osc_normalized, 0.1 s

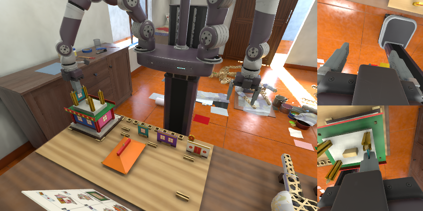R 405 -406 961, 0 0 -100, -1 -100 0, 2. L 165 374 983, 1 1 -100, 0 -100 -1, 94. Base. Camera 893 280 1384, -75 -33 -58, -41 91 1

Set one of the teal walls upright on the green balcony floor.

[0.001, -0.001, -0.005, 0.000, 0.000, 0.000, 0.99, 0.000, 0.000, 0.000, 0.000, 0.000, 0.000, -1.00, 0.000, 0.000, 0.000]
